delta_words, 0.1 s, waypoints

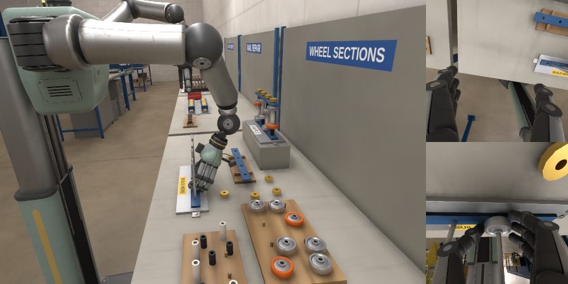R -81 449 821, -52 85 -13, 23 -1 -97, 44, tips 0 -30 145, 23 28 146, 0 32 147, -23 28 146. L -127 186 1243, 1 100 0, 18 0 -98, 126, tips 0 76 145, 23 -74 147, 0 -74 147, -23 -74 147. Base. Camera 488, -2 35 94, 100 5 0

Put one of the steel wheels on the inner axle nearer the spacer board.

R down 2 tipaway 0 close 15t500502500i500500501m500497500r500500500 L right 1 down 1 away 1 tipaway 0 B500500501
